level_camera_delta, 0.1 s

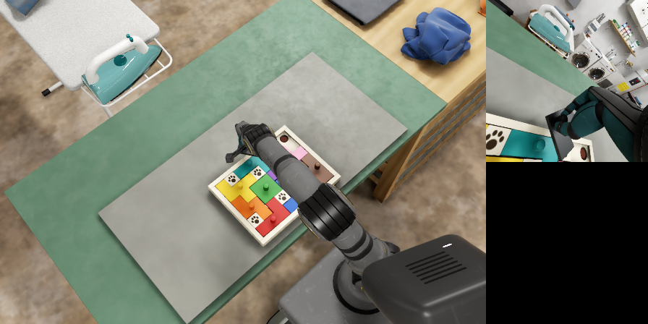R -35 1216 689, -1 100 -2, -29 1 96, 5, tips 13 27 104, 14 50 105, 6 38 53. Base. Camera 1323, -3 89 46, 100 3 0

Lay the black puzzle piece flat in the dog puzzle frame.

R517494510502543498495t502512497i502489496m500499501 B500500500
